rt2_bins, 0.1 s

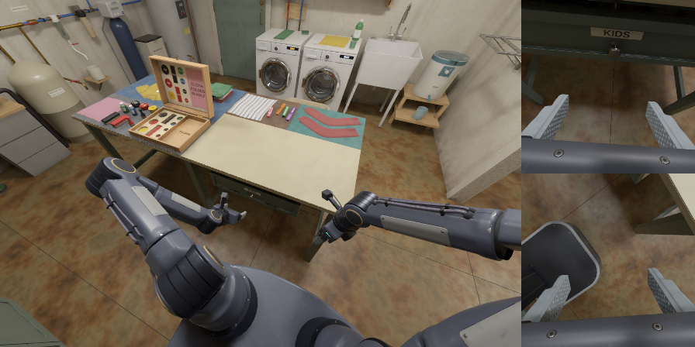R 368 -71 943, 9 14 -99, 86 -50 1, 90. L 391 322 775, 68 0 -73, -1 -100 0, 90. Base. Head 24 50. Camera 43 33 1564, 59 26 -77, 41 -91 0

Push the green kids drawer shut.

1 128 128 128 128 128 128 46 128 128 128 128 128 128 46 128 128 128 128 128
